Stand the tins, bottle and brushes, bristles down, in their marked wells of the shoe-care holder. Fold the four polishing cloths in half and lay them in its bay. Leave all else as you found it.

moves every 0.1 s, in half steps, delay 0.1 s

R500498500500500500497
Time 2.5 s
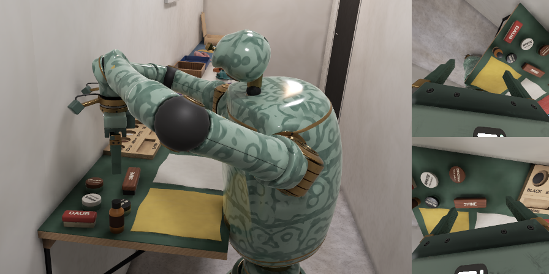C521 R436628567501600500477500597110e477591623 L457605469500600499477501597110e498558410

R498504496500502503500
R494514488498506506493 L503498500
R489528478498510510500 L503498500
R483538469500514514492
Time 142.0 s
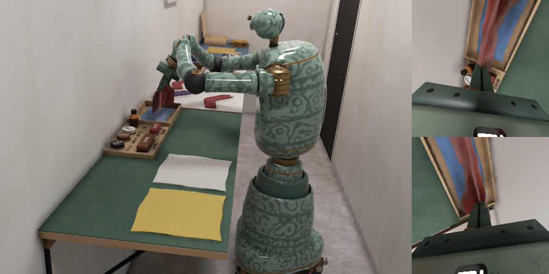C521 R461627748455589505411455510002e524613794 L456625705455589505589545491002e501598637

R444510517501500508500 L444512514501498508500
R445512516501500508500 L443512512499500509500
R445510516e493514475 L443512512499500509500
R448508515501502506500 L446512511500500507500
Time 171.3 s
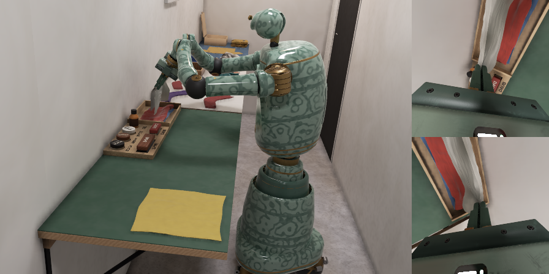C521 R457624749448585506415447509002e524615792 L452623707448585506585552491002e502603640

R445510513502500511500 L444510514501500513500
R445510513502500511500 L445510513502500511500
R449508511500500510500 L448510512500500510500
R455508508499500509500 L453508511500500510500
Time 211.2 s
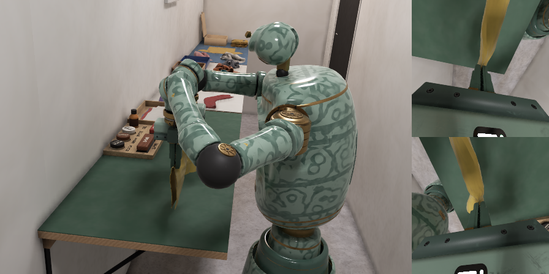C521 R495624546500600500401500511002e500588617 L491622505500600500599500489003e517590442

B500460500
B501454500
B501448500
B500442500
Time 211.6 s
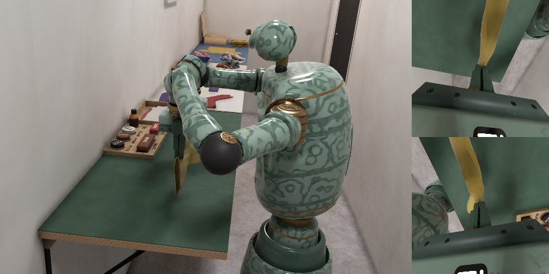C521 R497624563500600500401500511002e501588636 L492622522500600500599500489003e519590462

B500439500
B501435500
B501430500
B500428500
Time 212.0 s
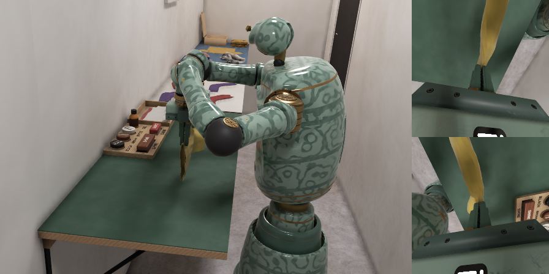C521 R499624590500600500401500511002e504588663 L495622549500600500599500489003e521590489

B500428500
B501427500
B501428500
B501428500
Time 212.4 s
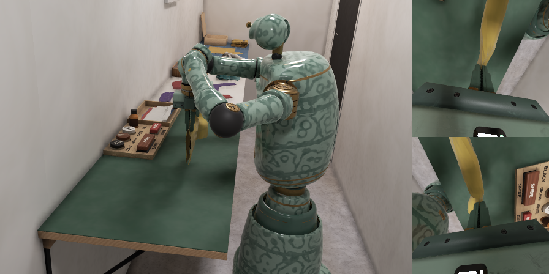C521 R502624621500600500401500511002e507588694 L498622580500600500599500489003e524590520

B500429500
B500432500
B500437500
B501442500
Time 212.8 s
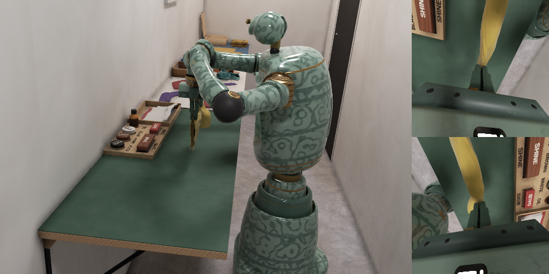C521 R505624651500600500401500511002e510588723 L501622610500600500599500489003e527590549

B501447500
B500452500
B500458500
B500466500
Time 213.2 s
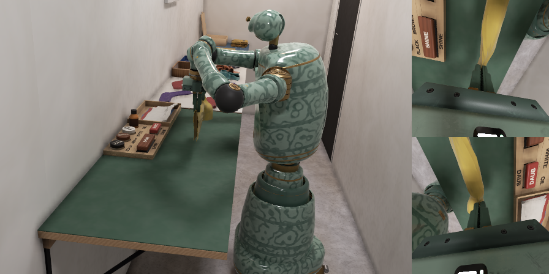C521 R507624673500600500401500511002e512588744 L503622632500600500599500489003e529590569

B500472500
B500480500
B500488500
hold
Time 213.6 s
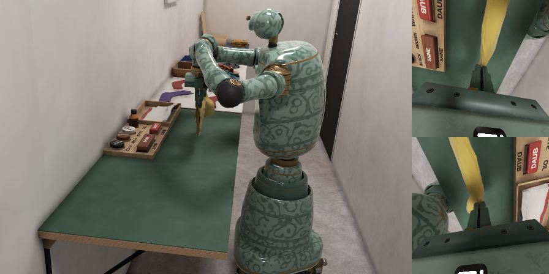C521 R508624684500600500401500511002e513588753 L504622643500600500599500489003e530590579

hold
hold
hold
hold
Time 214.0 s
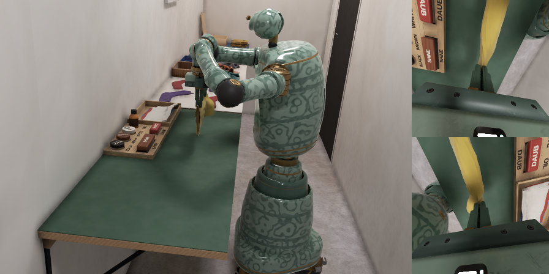C521 R508624684500600500401500511002e513588753 L504622642500600500599500489003e530590578

hold
hold
hold
hold
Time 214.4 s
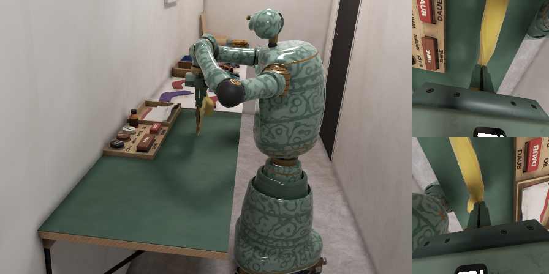C521 R508624684500600500401500511002e513588753 L504622643500600500599500489003e530590579

hold
R500498503 L500498503
R492498514500500503500 L492498514500500503500
R483498527500500507500 L483498527500500507500
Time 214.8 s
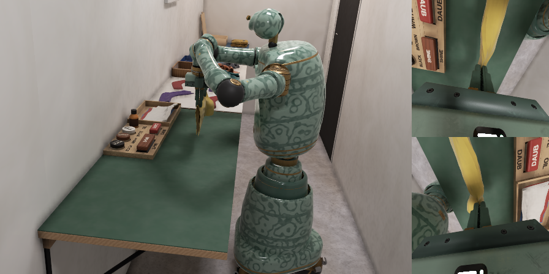C521 R508624684500600500401500511002e513588754 L504622643499600500599500489003e529590579

R472498547500500510500 L474498545500500510500
R463496560502500514500 L463496560502500514500
R455494571503500517500 L455496571503500517500
R452494579502500518500e504514568 L452496579502500518500
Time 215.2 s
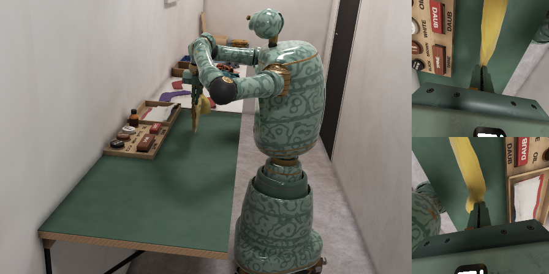C521 R502623695492600501401491511002e513588765 L497621653492600501599508490003e520590588

R450496582502500518500e509510572 L450496582501500520500
R450496582503500519500e513502572 L450494582502500521500
R451492581503500519500 L451494581503500519500
R451494581503500519500 L450496582503502519500e460516575
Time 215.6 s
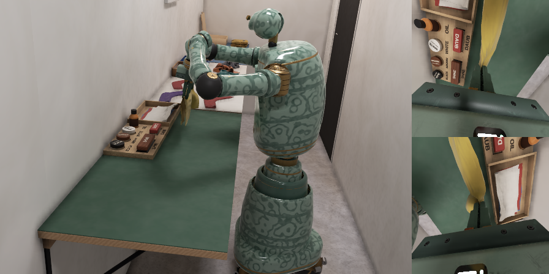C521 R491622712478598502403478511002e515590780 L487620670478598502597522490003e509590603

R448494581503500519500 L447496583502502521500e464518580
R448494581502500518500 L448494581502500521500e471518577
R451492581502500518500 L450492582503500519500
R452494579503500519500 L450494579503500519500
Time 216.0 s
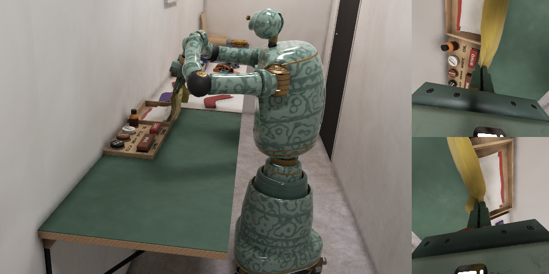C521 R480621729465594503407465510002e519597792 L475619688465594503593535490003e502593620

R444496573502500521500 L444498573502500521500
R439498567501502520500e518558520 L439500567502500521500
R440502551501502516500 L440504551503500517500
R444506534502500514500 L444506534502502514500
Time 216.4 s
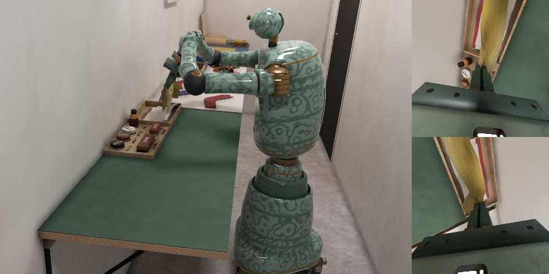C521 R468621744454588504412453510002e523608797 L464619703454589504588547491003e500598635

R445508520504500512500 L444508522501502513500e503538534
R443510516502500511500 L441512518501500513500
R442512513500500510500 L441514515502500511500
R442512513501500513500 L441512515502500511500
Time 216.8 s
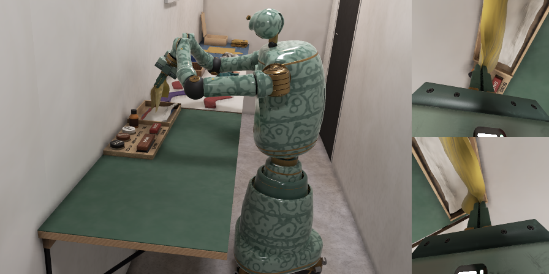C521 R456623749447585506416447509002e523615793 L451622708447585505584553491003e501604642

R443510512501500513500 L442510513501500513500
R445510513499500512500 L444510514501500513500
R446508511500500510500 L445510513502502511500
R453506508500500510500 L452508510503502509500
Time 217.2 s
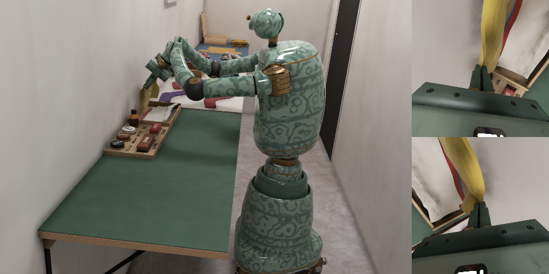C521 R443626753441581506420441509002e522617790 L439624711441581506580559491003e501606647

R464504506501500508500 L461506507501500508500
R476504503500500507500 L472504505500500507500
R487500501
hold
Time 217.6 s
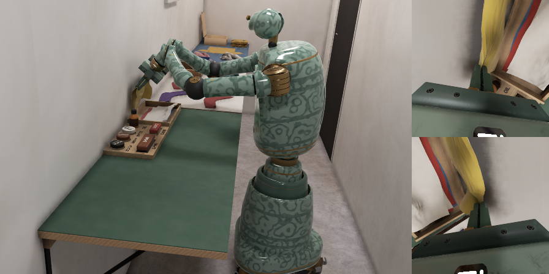C521 R436628755437578507423437508002e522618789 L432626713438578507577563491003e501606650

L501498498
hold
R501498498
hold
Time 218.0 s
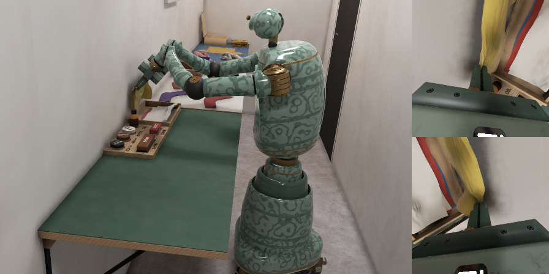C521 R436628755437578507423437508002e522617789 L432626713437578507577563491003e501606650

R502498497
R502498497
hold
R501498498
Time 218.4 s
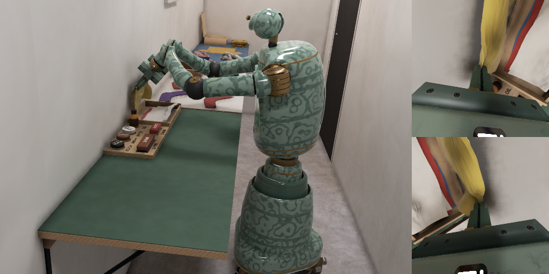C521 R436628754437578507423437508002e522617789 L432626713437578507577563491003e501606649

hold
hold
hold
hold
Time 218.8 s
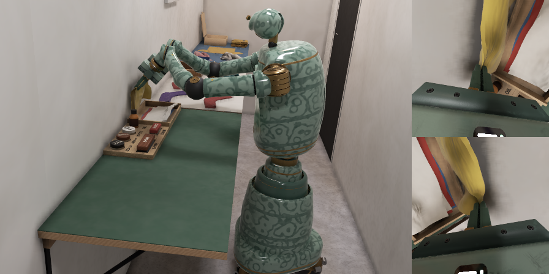C521 R436628754437578507423437508002e522617789 L432626713437578507577563491003e501606649

hold
hold
R503504500 L503504500
R503510500 L503510500
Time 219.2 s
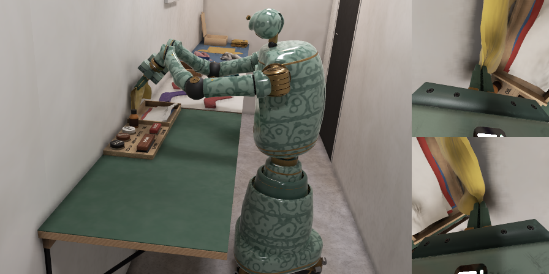C521 R436628754437578507423437508002e522618789 L432626713437578507577563491003e501606649

R506518499 L506520499
R507524500 L508526499
R510530500 L509530497
R511530498 L509528497
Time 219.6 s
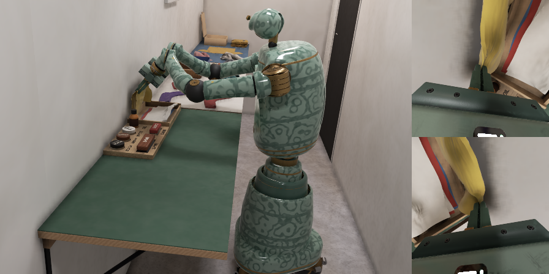C521 R437633754437578507423437508002e524621790 L433632713437578507577563491003e502609648

R517528497 L517528497501500498500
R524524497501500498500 L526524498
R528520498500500497500 L531520497500500497500
R531518497 L532520496
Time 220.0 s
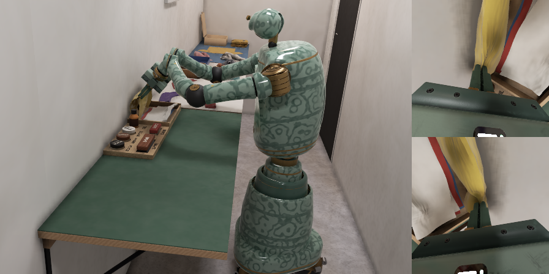C521 R442639753438578507422437508002e526625792 L437637712438578507578562492003e503614645

R531520497500500497500 L531520497
R529520496 L531520497500500497500
R529522496500500497500 L529520496
R528522498500500497500 L528522495500500497500
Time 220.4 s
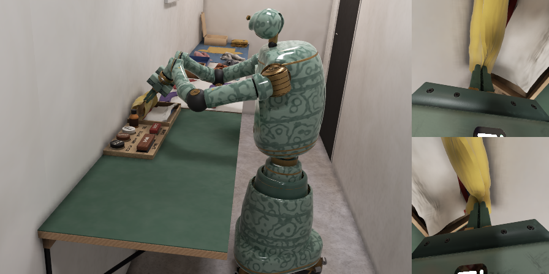C521 R448643753439579507421439508002e529628794 L444641712439579507579561491003e504617643

R527524497500500497500 L527524497501500496500
R527524497500500497500 L527524497499500494500
R527524497501500496500 L527524497
R527524497 L527524497500500497500
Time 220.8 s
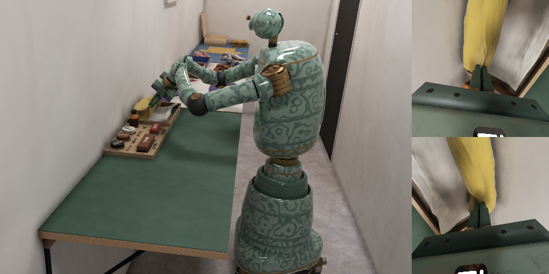C521 R454648752441581506420441508002e532631796 L449647711441581506580559491003e505621641

R526526498500500497500 L527526497501500496500
R526526498498500496500 L527524497499500494500
R524522497 L526520498
R521518498501500496500 L523520499500500497500
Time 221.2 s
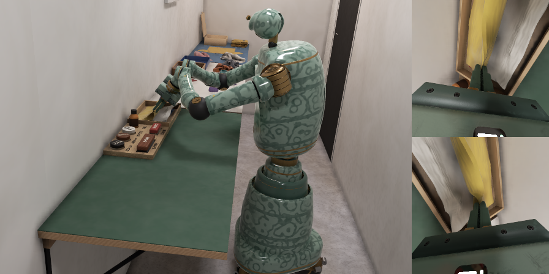C521 R459654752443582506419443509002e536634798 L454652710443582506582557491003e506624639

R516516499 L518516498
R511512498 L511510498
R508506499
L503500500
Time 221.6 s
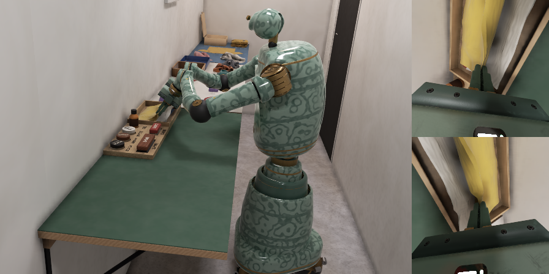C521 R461657751444583506418444509002e537636798 L457655710444583506582556491003e507626638

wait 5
L501498498
hold
hold
hold
L503500500
R504500501 L506502499
